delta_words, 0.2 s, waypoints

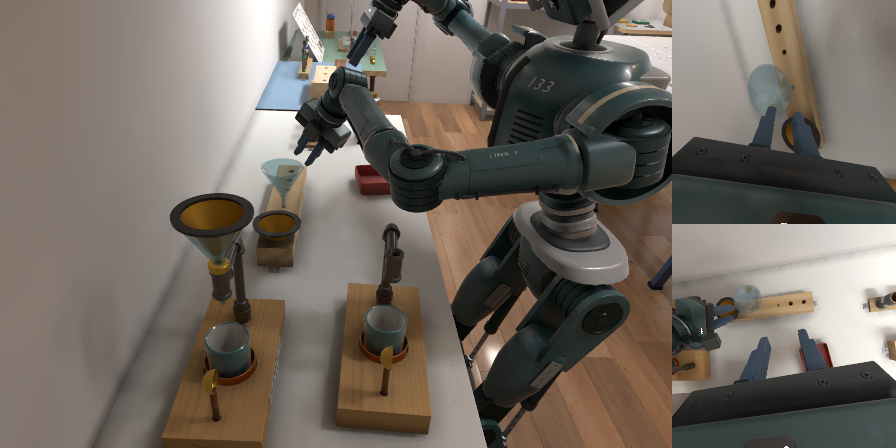R 50 286 1200, -50 87 -3, -8 -1 100, 40. L -56 460 1027, -42 85 31, 71 52 -47, 24. Base. Camera 669, 2 53 85, 100 -3 0

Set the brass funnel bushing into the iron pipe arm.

R right 0 L left 2 down 9 away 6 tipnear 1 cw 1 B500500500
